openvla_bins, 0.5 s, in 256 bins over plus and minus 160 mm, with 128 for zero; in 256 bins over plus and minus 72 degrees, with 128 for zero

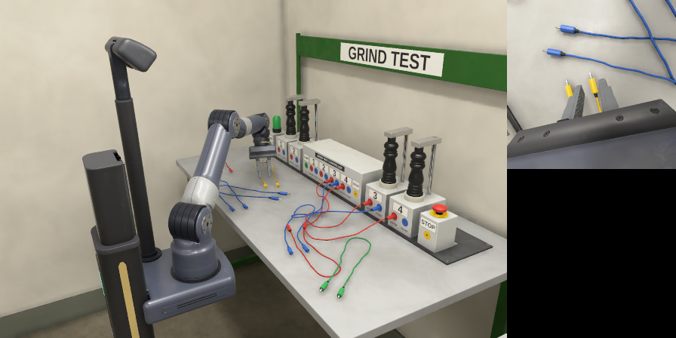R 46 25 1778, 9 99 -8, -99 8 -8, 28. Base. Camera 1581, -5 -93 -37

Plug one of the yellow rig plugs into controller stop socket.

129 141 134 130 128 129 65 128 128 128
